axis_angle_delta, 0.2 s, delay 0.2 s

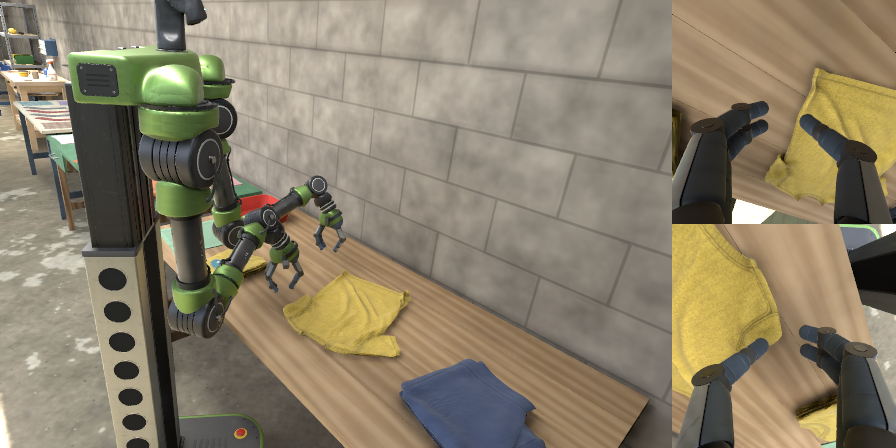R 296 99 128, 0 0 -100, -99 -13 0, 34, tips 0 -26 145, 12 25 146, -12 25 146. L 475 373 127, 0 0 -100, 86 -51 0, 34, tips 0 26 145, 12 -25 146, -12 -25 147. Base. Camera 246 -1077 850, 16 91 -39, 99 -14 7

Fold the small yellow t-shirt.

right position: 0.1 0.0 0.0; thumb: 0.0 0.0 0.0; index: 0.0 0.0 0.0; middle: 0.0 0.0 0.0
left position: 0.0 0.0 0.0; gripper: 3.4; thumb: 0.0 0.0 0.0; index: 0.0 0.0 0.0; middle: 0.0 0.0 0.0
base: 0.2 6.1 -8.8
